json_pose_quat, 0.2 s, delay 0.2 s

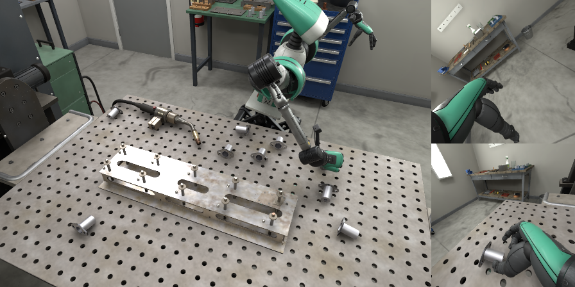R 325 -398 76, -16 67 -72, 97 23 -1, 32, tips 15 14 124, 15 79 125, 6 44 74, -10 40 66, -21 39 59. L 367 469 226, 0 0 -100, -100 0 0, 96, tips 15 12 123, 21 -106 124, 4 -106 125, -13 -107 122, -28 -104 102. Base. Camera 254 -1409 916, -30 71 -64, 92 39 0
{"right": {"position": [0.325, -0.398, 0.076], "rotation": [0.293, -0.577, -0.727, -0.229], "gripper": 0.032, "thumb": [0.015, 0.014, 0.124], "index": [0.015, 0.079, 0.125], "middle": [0.006, 0.044, 0.074], "ring": [-0.010, 0.040, 0.066], "little": [-0.021, 0.039, 0.059]}, "left": {"position": [0.367, 0.469, 0.226], "rotation": [0.000, 0.707, -0.707, 0.001], "gripper": 0.096, "thumb": [0.015, 0.012, 0.123], "index": [0.021, -0.106, 0.124], "middle": [0.004, -0.106, 0.125], "ring": [-0.013, -0.107, 0.122], "little": [-0.028, -0.104, 0.102]}, "base": [0.000, 0.000, 0.000]}

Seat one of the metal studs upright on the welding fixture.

{"right": {"position": [0.320, -0.386, 0.038], "rotation": [0.283, -0.581, -0.731, -0.219], "gripper": 0.027, "thumb": [0.015, 0.018, 0.124], "index": [0.015, 0.074, 0.125], "middle": [0.006, 0.044, 0.075]}}
